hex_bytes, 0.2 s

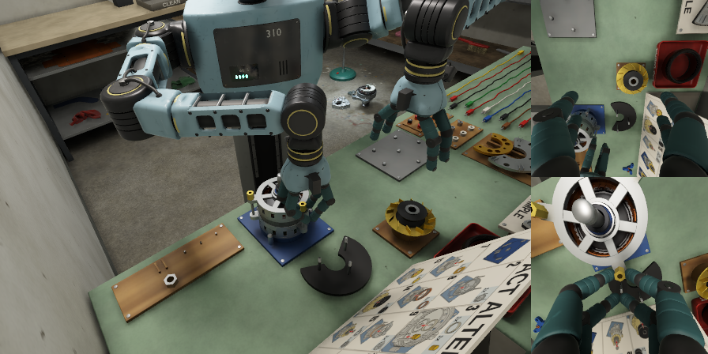R 36 489 463, 0 100 0, 96 0 28, 11, tips 18 -13 130, 19 14 131, -19 8 128, -19 -7 129. L 233 391 525, 0 100 0, 59 0 -81, 108, tips 19 62 132, 19 -62 131, -19 -62 131, -19 63 131. Base. Camera 611, -6 65 76, 100 9 0

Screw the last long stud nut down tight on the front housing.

80782A7FC7EC80C5AECB580079B80580085180580086881380078C814800800800800800800067800800800800800800800800800800800800800800800
